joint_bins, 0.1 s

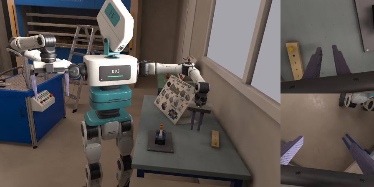R joints 17 117 11 121 -52 99 -148, 284 -370 326, 0 0 -100, 0 100 0, 128. L joints 100 62 -106 88 -84 83 -15, 487 394 103, -1 -1 -100, -64 -77 1, 29. Torso joints 404. Base. Camera 1279 -381 678, -84 42 -33, 42 90 6

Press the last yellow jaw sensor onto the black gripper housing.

128 128 128 128 128 128 128 255 121 119 130 99 132 126 104 57 128 128 128 128
